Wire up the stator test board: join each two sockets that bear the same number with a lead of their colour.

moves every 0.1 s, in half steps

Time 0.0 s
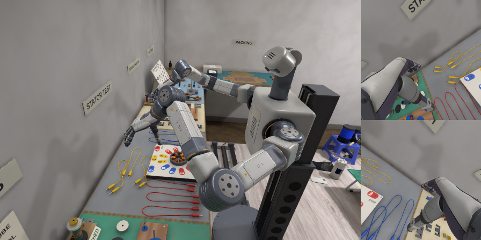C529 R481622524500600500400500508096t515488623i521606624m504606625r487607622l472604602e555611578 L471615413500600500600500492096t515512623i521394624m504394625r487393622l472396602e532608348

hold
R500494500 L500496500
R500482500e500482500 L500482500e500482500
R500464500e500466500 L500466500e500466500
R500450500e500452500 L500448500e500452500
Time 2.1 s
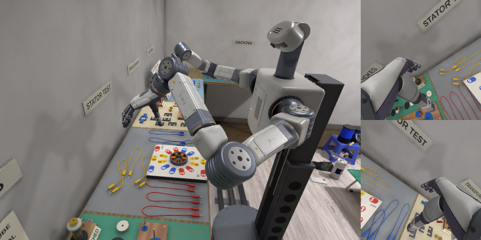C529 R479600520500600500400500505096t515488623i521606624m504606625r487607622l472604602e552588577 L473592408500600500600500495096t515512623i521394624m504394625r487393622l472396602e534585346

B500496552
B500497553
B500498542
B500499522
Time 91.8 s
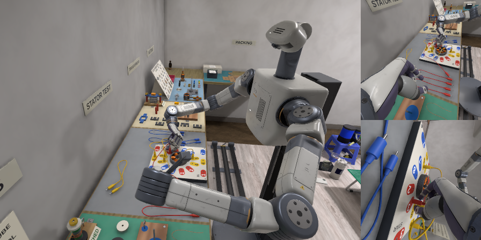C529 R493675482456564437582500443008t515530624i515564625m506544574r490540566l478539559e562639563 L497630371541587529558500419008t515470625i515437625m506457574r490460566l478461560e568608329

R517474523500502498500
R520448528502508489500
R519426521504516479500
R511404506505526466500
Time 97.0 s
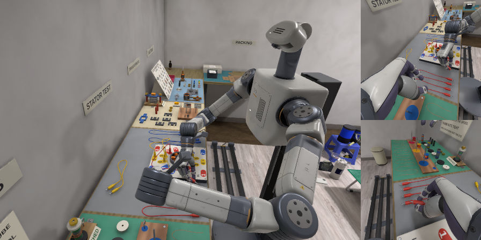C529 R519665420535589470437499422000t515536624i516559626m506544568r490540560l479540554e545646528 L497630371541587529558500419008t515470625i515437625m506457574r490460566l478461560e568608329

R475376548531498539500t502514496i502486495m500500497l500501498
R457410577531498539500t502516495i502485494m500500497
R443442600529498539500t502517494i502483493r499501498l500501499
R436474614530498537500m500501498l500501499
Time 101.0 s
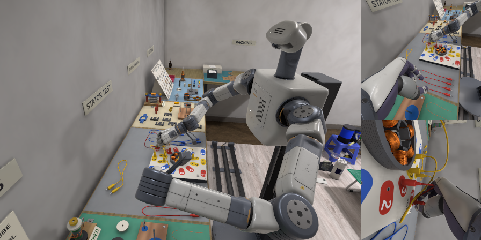C529 R476674492436566539444493418001t514536624i516559626m507545564r490543556l478542551e557631567 L497630371541587529558500419008t515470625i515437625m506457574r490460566l478461560e568608329

R498510502t502513496i502486495m500500499
Rt502515495i502484494
R501510504t503516494i503483493
Rt503518494i503481493
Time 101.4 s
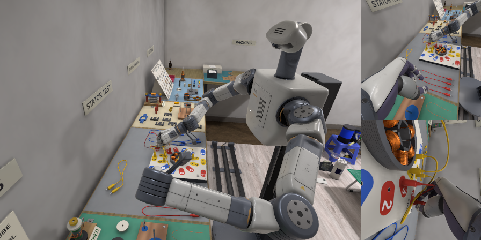C529 R476674492436566538444493418000t513537624i516559626m507545563r490543556l478542551e557631567 L497630371541587529558500419008t515470625i515437625m506457574r490460566l478461560e568608329

R499508504
hold
hold
hold
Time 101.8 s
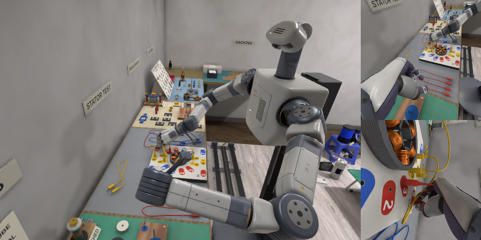C529 R476675492436567538444493418000t513537624i516559626m507545563r490543556l478542551e557631567 L497630371541587529558500419008t515470625i515437625m506457574r490460566l478461560e568608329

R500502502t503517494i503482493e494494501
R498498500t502509497i502488496m500500502r500499502l501499502
R493492504502500489500t502500499i501498498m500499507r500499505l501498505
R489488504504500481500t501495500i500503500r500498505
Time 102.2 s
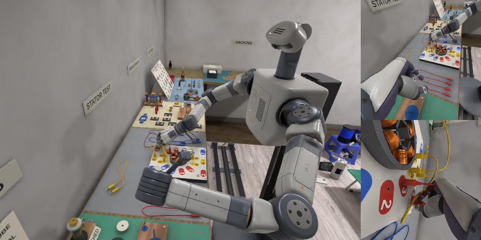C529 R475674492439569539443496418001t515535625i516559625m507544567r490542559l479540554e555630567 L497630371541587529558500418008t515470625i515437625m506457574r490460566l478461560e568608329

R489488504503500483500t501496500i500503500l500499504
R496492499t499496500i499503500m500500502r500500502
Rt500498500m500500502r500500502l500500502
Ri499500500l500500502
Rt500501500m499500502r500500502
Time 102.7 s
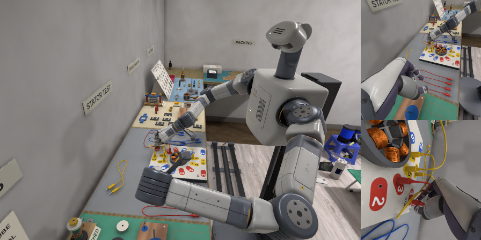C529 R475673492443572539443500418007t515531624i515562626m507544571r490541563l478540558e552627567 L497630371541587529558500419008t515470625i515437625m506457574r490460566l478461560e568608329

R500500500t500505500i501495500m499500503r500499503l500499502
R500498500i501494500
R502502502t500505500i501494500m500500502
R503510504502502498500t500508498i501492498
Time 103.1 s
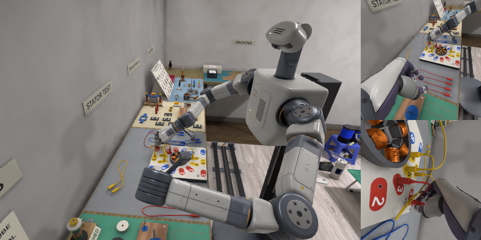C529 R475673492443572539443500418002t515534625i516559626m506544574r490540566l478539560e552627567 L497630371541587529558500419008t515470625i515437625m506457574r490460566l478461560e568608329

R505522505501502496500t502524491i504477490m500500498r500500498l501501498
R503530505t505537482i507464480m500500497r500500497
R503532505499500496500t507540478i509460476m500500497l501501497
R504528507501500494500t507539479m500500497r500500497
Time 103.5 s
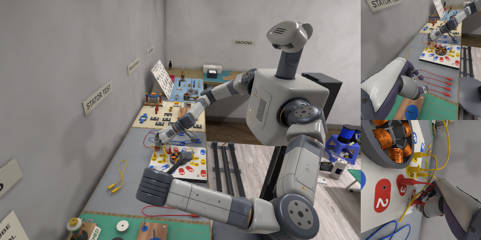C529 R475675492443572539443500418000t512538624i516558626m506544571r490540563l479540557e553628566 L497630371540587529558500419008t515470625i515437625m506457574r490460566l478461560e568608329

R504522507m500500497r500500497l500500498
R499510506502500498500m500500497l500500498
R496498503500500502500m500500497r500500497l500500498
R496492501
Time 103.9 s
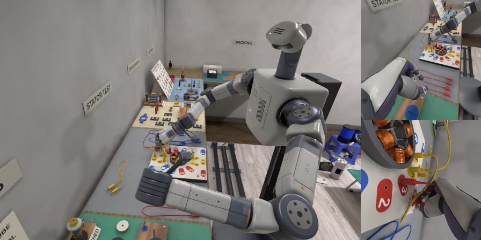C529 R475675492443572539443500418000t513538624i516558626m506544568r490540560l479540554e553628566 L497630371541587529558500419008t515470625i515437625m506457574r490460566l478461560e568608329

R496494501m500500497r500501497l500501498
R499504504
R501504504502502500500t506535481i508463479l500500499
R500498500502500500500t503519492i504478490m500500502r500499502l500500502
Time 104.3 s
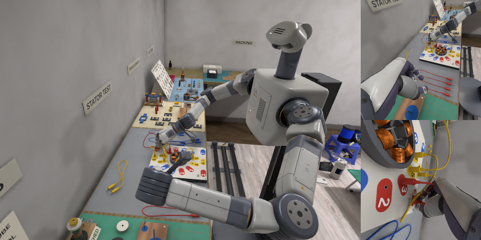C529 R475675492443572539443500418000t514538624i516559626m506544566r490541558l479541553e553628566 L497630371541587529558500419008t515470625i515437625m506457574r490460566l478461560e568608329

R498494498500500500500t502500499i501497498m500499507r500499504l500500504
R500494498t501493500i499505499m500500505l500499503
R502496500500500502500t500493500m500501504r500500503l500500502
Rt500494500i498505500m500500502l500500502
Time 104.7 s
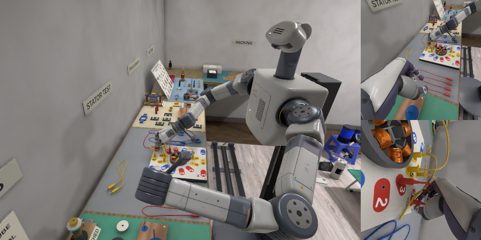C529 R475674492443572539443500418006t515532624i516561625m506544571r491540562l478540556e553628566 L497630371541587529558500418008t515470625i515437625m506457574r490460566l478461560e568608329

Rt500498500m500500502r500500502l500500502
Ri500501500r500500502
Rm500500501l500500501
R500502498i500499500m500499501r500500502
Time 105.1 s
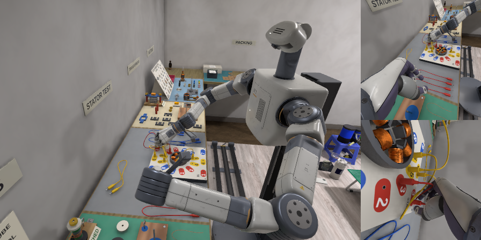C529 R475675492443572540443500418009t515530624i515563625m506544573r491540564l478540558e553628566 L497630371541587529558500419008t515470625i515437625m506457574r490460566l478461560e568608329

R500502498r499500502l501499501
Rl501499501
hold
hold
R513490493 L479510517
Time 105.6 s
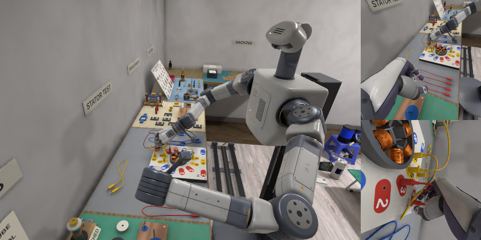C529 R475675492443572540443500418008t515530624i515563625m506543574r490540566l479539559e553628566 L497630371541587529558500419008t515470625i515437625m506457574r490460566l478461560e568608329

R523476485500500498500 L456522536
R527452482493498487500 L432536557
R519434486487498476500 L418544566
R514416497480496461500e474434524 L417552571
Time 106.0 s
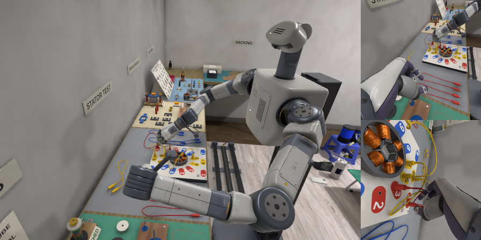C529 R479669489446575537444501417008t515530624i515563625m506543574r490540566l479539559e551625567 L488635379541586529558500418008t515470625i515437625m506457574r490460566l478461560e557610337

R512414510474494452500 L425552569
R523420530470492447500 L445552559
R538442545470492445500 L466546544
R551464557470494445500 L487530523
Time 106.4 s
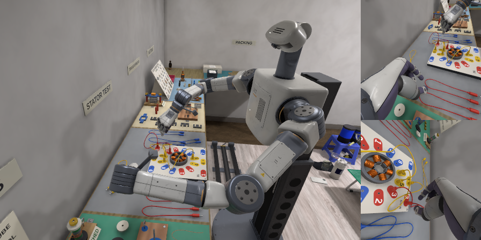C529 R484654491471593521448504415008t515530624i515563625m506543574r490540566l479539559e551611575 L474645391541586529558500418008t515470625i515437625m506457574r490460566l478461560e546613350

R556482562470494445500
R558504563470494445500 L500502502
R554524560470494445500
R545550550470494445500 L500500500
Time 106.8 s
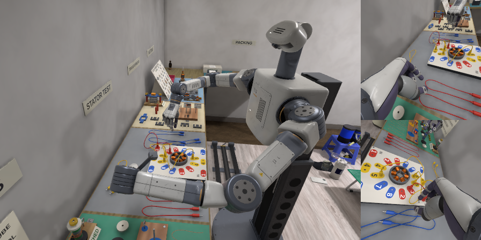C529 R498653503511599499454504411008t515530624i515563625m506543574r490540566l479539559e560605583 L474648393541587529558500419008t515470625i515437625m506457574r490460566l478461560e546613350

R537568539468494443500
R523582524470494445500
R513588514470494447500
R509586502477494460500
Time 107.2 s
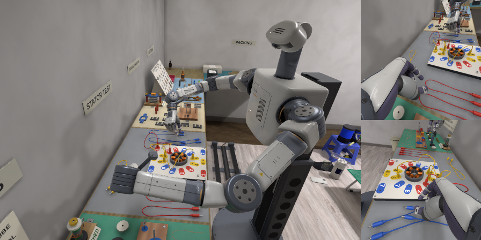C529 R505667508546587481459501409008t515530624i515563625m506543574r490540566l479539559e560613580 L474648393541587529558500419008t515470625i515437625m506457574r490460566l478461560e546613350

R508574500486496472500
R506546499493498487500
hold
hold
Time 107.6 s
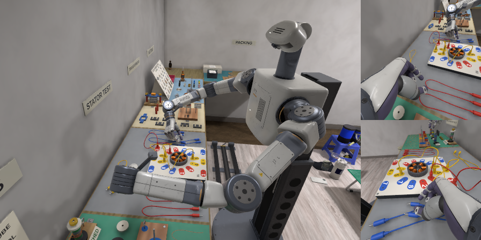C529 R506677508557578475461500408008t515530624i515563625m506543574r490540566l479539559e557620575 L473648393541587529558500419008t515470625i515437625m506457574r490460566l478461560e546613350

hold
hold
hold
hold
R500498502
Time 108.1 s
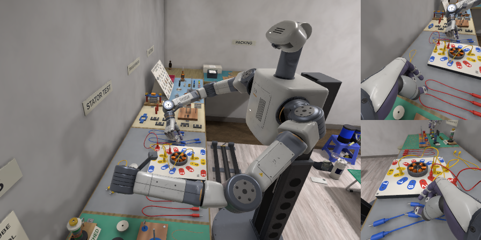C529 R506677508557579476461500408008t515530624i515563625m506543574r490540566l479539559e557620575 L474648393541587529558500419008t515470625i515437625m506457574r490460566l478461560e546613350

hold
hold
hold
R509516496
R519532492
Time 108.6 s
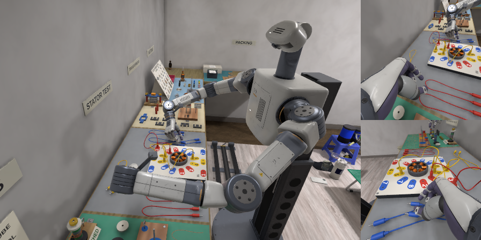C529 R507678508557579476461500408008t515530624i515563625m506543574r490540566l479539559e558620575 L473648393541587529558500419008t515470625i515437625m506457574r490460566l478461560e546613350

R521540492
R513532495e502506500
R506520501
R503508505t500504500i500498500
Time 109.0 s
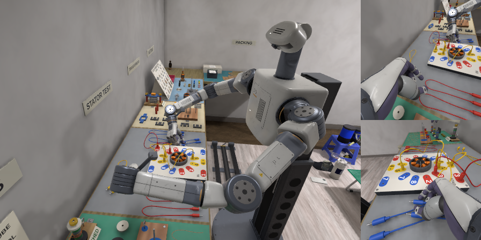C529 R510684507557579476461500408007t516531624i515563625m506543574r490540566l479539559e559621575 L474648393541587529558500419008t515470625i515437625m506457574r490460566l478461560e546614350

R500504502i500501500
R500506498
Rt499503500
hold
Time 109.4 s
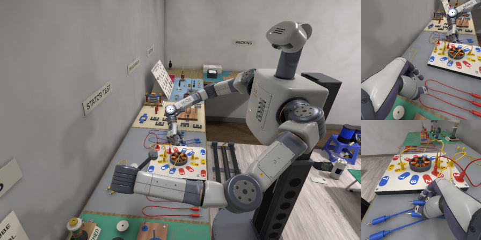C529 R509684507557579476461500408005t517533624i516562625m506543574r490540566l479539559e559622575 L474648393540587529558500418008t515470625i515437625m506457574r490460566l478461560e546614350

Rt498504500
Rt498504500
Rt498505500
Rt498506500
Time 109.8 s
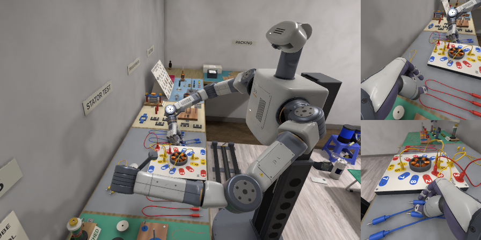C529 R509684507557579476461500408003t517535625i516563625m506543574r490540566l479539559e559622575 L474648393541587529558500419008t515470625i515437625m506457574r490460566l478461560e546614350

Rt498507499
Rt498508499
Rt497509499
Rt498509497i500496499
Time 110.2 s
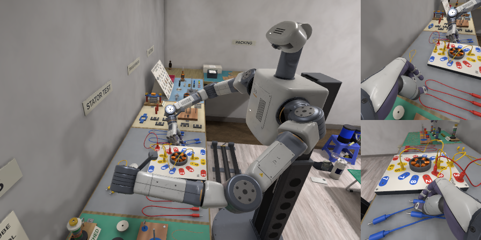C529 R509684507557579476461500408000t518538626i516564625m506543574r490540566l479539559e559622575 L474648393541587529558500419008t515470625i515437625m506457574r490460566l478461560e546614350

Rt498515494i501489497m500500497r500500497l500500498
Rt499520491i502483494l501500497
R500502498m500500497
R502488498502500502500t500518493i503484495m500500497r500500497l501501497
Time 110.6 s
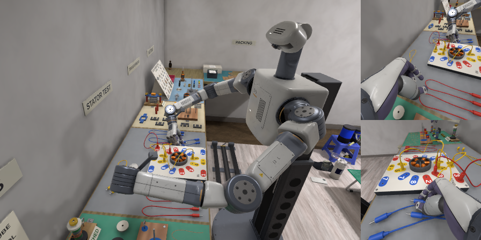C529 R509684507557579475461500408000t517541624i515563625m506544571r490540563l479539557e559622575 L474648393541587529558500419008t515470625i515437625m506457574r490460566l478461560e546614350

R501466496504500507500m500500497
R501436494508504519500t499515494i502486496m500500497r500500497l500500498
R504414489515506532500t499510497i501491498m500500497r500501497l500500498
R501394475522510544500t499508497i501493498m500500497l500500498
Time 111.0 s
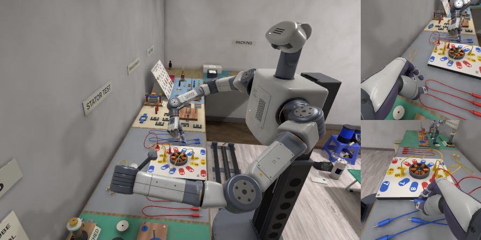C529 R509671506544588481458501409000t517541625i515563625m507544567r490540559l479540554e562615580 L473648393541587529558500419008t515470625i515437625m506457574r490460566l478461560e546614350

R495384458524510554500m500500497r500501498l500501498
R489396427525512558500m500500497r500501498l500501498
R487422399527510558500m500501498
R486452376525510558500
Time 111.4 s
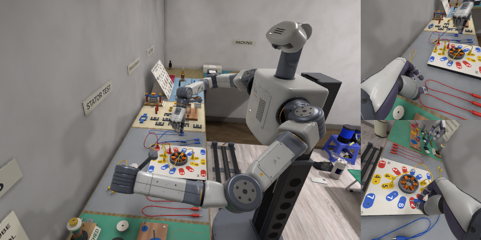C529 R506653491506600496452499412000t516541624i516564625m507544564r490541557l478541552e561607583 L474648393541587529558500419008t515470625i515437625m506457574r490460566l478461560e546614350

R485476370525510558500t500509497i501491498r500502499
R488490368525512558500l500501500
R490492367525514560500t500511496i501490497m500500499
R494494364525514562500t500513495i502488496
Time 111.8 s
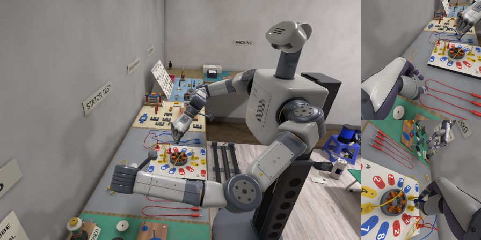C529 R503651469472595511447494415000t517541624i515564625m507545564r490543557l478542552e544620565 L473648393541587529558500418008t515470625i515437625m506457574r490460566l478461560e546614350

R497502368527514562500t500514495i502486496l500500499e423568330
R502532383527514560500t501516494i503485496
R508566402527512560500t501518493i503484495
R516590441525510552500
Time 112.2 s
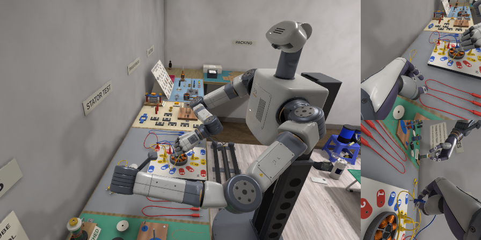C529 R502657445436571531444485419000t517542624i516563626m507545563r490543556l478542551e534633534 L473648393541587529558500419008t515470625i515437625m506457574r490460566l478461560e546613350

R520592477521508543500i502483494e523548444
R517576503512506526500r500500499
R512556508504502511500t500515494i501485495
R507534505i502486495
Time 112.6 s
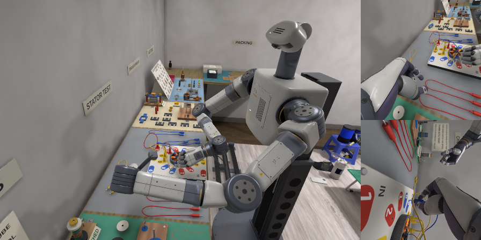C529 R504669444428557538443482419000t517542624i515563625m507545563r490543556l478542551e539640527 L473648393541587529558500418008t515470625i515437625m506457574r490460566l478461560e546613350

Rt500509497i501491498
Rt500508497i501493498
R500500500l501500501
Rr500500501
